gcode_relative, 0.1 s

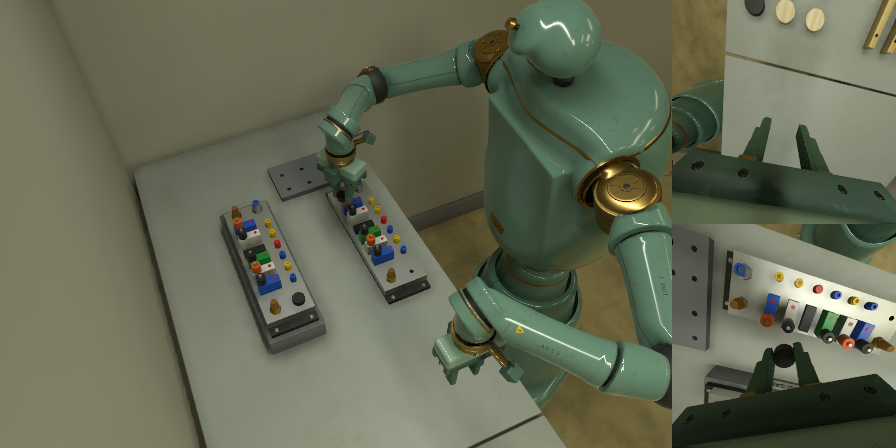R 487 -163 937, 0 -1 -100, -58 81 -1, 27. L 424 367 982, 0 0 -100, 99 11 0, 36. Camera 722 759 1920, -15 -64 -75, -96 28 -5

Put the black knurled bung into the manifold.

T1 G91 G1 X-10.2 Y19.2 Z-0.3 A0.0 B-0.1 C2.7 S0.0
